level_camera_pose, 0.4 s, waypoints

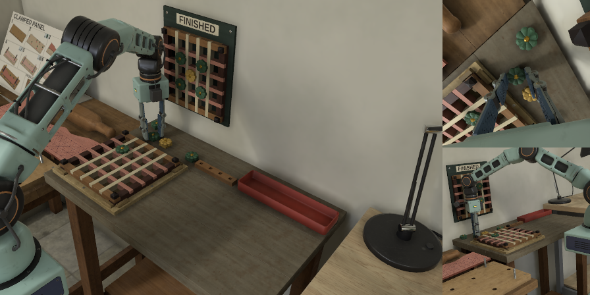R -181 695 1144, 1 100 0, 88 0 47, 38. Base. Camera 725, 3 55 84, 100 -5 0
R455674536501600500588500547038 B500500500

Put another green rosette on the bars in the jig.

R455672536501600500588500547030
